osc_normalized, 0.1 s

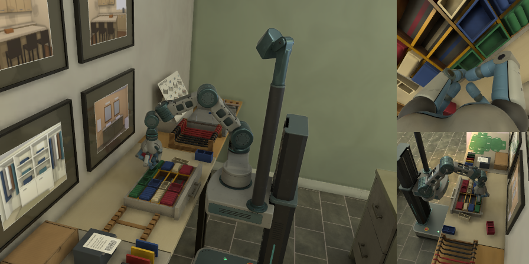R 499 -25 872, 0 1 -100, 100 2 0, 2, tips 0 1 156, 20 0 127, 0 22 129, -20 0 128. Base. Camera -83 1344 1749, 22 -88 -41, -96 -28 7

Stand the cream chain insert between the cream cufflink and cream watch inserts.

[0.000, 0.000, 0.000, 0.000, 0.000, 0.000, 0.95, 0.000, 0.000, 0.000, -0.008, 0.000, -0.018, 0.000, 0.000, 0.000, 0.005, 0.000, -0.015, 0.000, 0.000, 0.000]
